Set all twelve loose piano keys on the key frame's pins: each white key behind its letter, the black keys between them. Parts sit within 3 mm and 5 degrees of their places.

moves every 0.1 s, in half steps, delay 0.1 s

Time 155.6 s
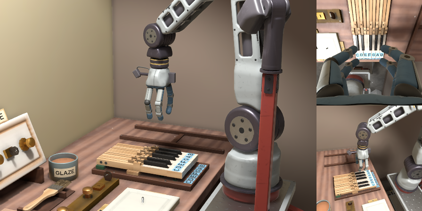C517 R503625656501600500537500593053t519465646i518535646m482534646r482466646e560509602

done
